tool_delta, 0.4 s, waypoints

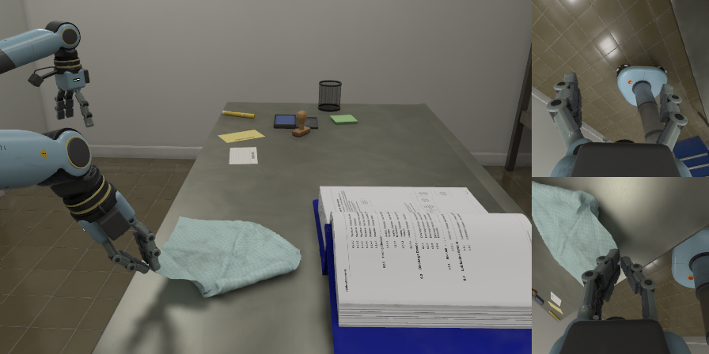R -191 431 637, 35 90 27, -71 44 -54, 2. L -515 386 1248, 0 100 0, 76 0 -65, 104. Camera 478, 0 40 92, 100 0 0

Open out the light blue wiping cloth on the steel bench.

R500527515507500499498 L500500500
